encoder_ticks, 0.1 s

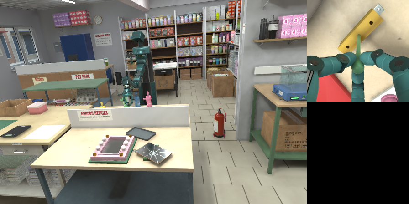R joints 10 49 74 12 -83 163, 667 -81 179, 3 -1 -100, -99 -16 -3, 9, tips 0 -12 150, 10 6 150, -13 7 151. Torso joints 704. Base. Camera 2378 370 827, -93 -11 -35, -9 99 -9
2162,2611,2887,2186,1099,3908,9,0,-12,150,10,6,150,-13,7,151,704,0,0,2048

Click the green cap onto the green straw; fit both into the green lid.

2161,2617,2904,2185,1076,3913,40,0,21,126,-29,-17,110,28,-16,111,704,0,0,2048
